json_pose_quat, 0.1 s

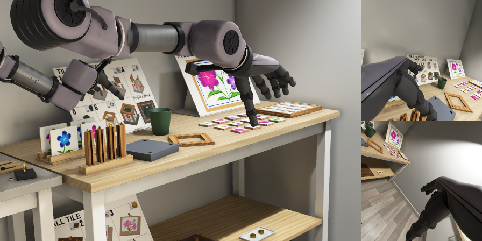R 299 -290 273, 39 -7 -92, 86 39 33, 96, tips 15 -12 123, 26 105 124, 5 106 125, -16 106 122, -40 102 103. L 284 318 251, 79 21 -57, 0 -94 -35, 96, tips 15 12 123, 26 -105 124, 5 -106 125, -11 -40 66, -27 -38 60. Base. Camera -529 -1107 494, 59 78 -21, 80 -60 -3
{"right": {"position": [0.299, -0.290, 0.273], "rotation": [0.185, 0.547, 0.812, 0.081], "gripper": 0.096, "thumb": [0.015, -0.012, 0.123], "index": [0.026, 0.105, 0.124], "middle": [0.005, 0.106, 0.125], "ring": [-0.016, 0.106, 0.122], "little": [-0.040, 0.102, 0.103]}, "left": {"position": [0.284, 0.318, 0.251], "rotation": [0.160, -0.882, 0.082, -0.435], "gripper": 0.096, "thumb": [0.015, 0.012, 0.123], "index": [0.026, -0.105, 0.124], "middle": [0.005, -0.106, 0.125], "ring": [-0.011, -0.040, 0.066], "little": [-0.027, -0.038, 0.060]}, "base": [0.000, 0.000, 0.000]}

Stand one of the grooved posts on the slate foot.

{"left": {"position": [0.285, 0.318, 0.252], "rotation": [0.150, -0.883, 0.097, -0.433], "ring": [-0.011, -0.039, 0.067]}}
